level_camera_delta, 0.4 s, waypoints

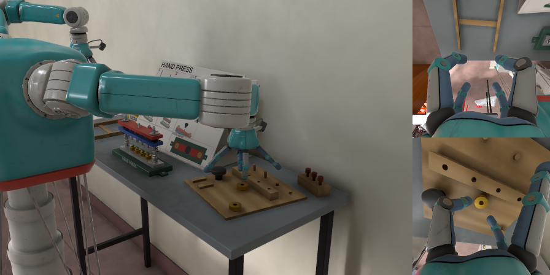R 93 448 1033, 0 100 1, 8 1 -100, 40, tips 0 -30 122, 96 0 109, 0 24 122, -95 0 109. L -448 288 1523, 0 100 0, 99 0 -12, 67, tips 0 40 123, 40 0 123, 0 -40 123, -41 0 123. Base. Camera 506, 0 32 95, 100 1 0

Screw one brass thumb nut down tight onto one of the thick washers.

R500500500500500500497t500502501i500500500m500502501r498500499 L500500500500500500499t500500500i501500500m500500500r500500500 B500500500
